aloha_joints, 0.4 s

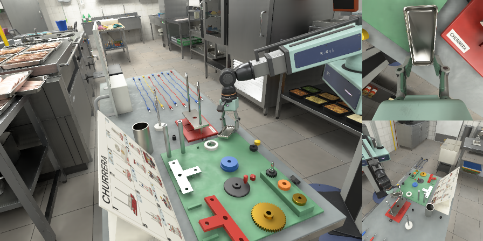R joints -5 75 41 41 6 -78 -69, 556 64 25, -6 10 -99, 95 -31 -9, 50. Torso joints 703. Base. Camera 543 965 568, 23 -84 -49, -97 -21 -9
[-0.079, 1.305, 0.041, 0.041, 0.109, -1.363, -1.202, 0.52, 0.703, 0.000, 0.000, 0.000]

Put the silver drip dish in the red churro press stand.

[-0.054, 1.415, 0.036, 0.036, 0.091, -1.459, -1.109, 0.42, 0.703, 0.000, 0.000, 0.000]
